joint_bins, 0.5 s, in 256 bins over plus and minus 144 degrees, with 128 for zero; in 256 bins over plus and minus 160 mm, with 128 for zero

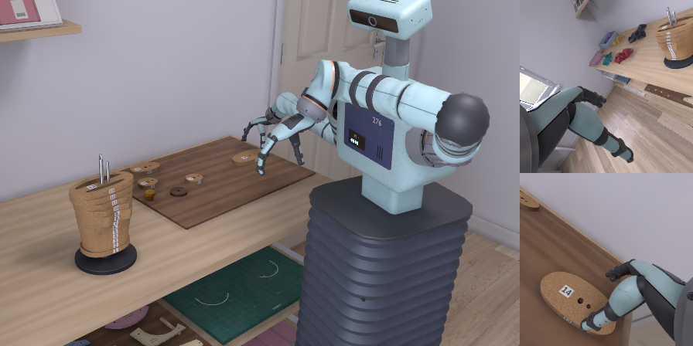R joints -31 17 76 96 75 -77 25, 10 -698 826, 25 7 -97, 29 -96 1, 81, tips 13 -8 104, 18 86 105, 3 87 105. L joints 117 69 -79 126 113 -99 115, 431 118 1155, 0 0 -100, -100 0 0, 81, tips 13 10 103, 18 -89 104, 3 -90 105. Torso joints 256. Base. Camera 1071 1061 1668, -48 -77 -42, -86 50 6

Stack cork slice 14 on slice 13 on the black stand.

129 127 128 127 127 130 125 255 128 128 128 128 128 128 128 128 128 128 128 128 128 128 128 128 255 128 128 128 128 128 128 128 128 128 128 128 128 128
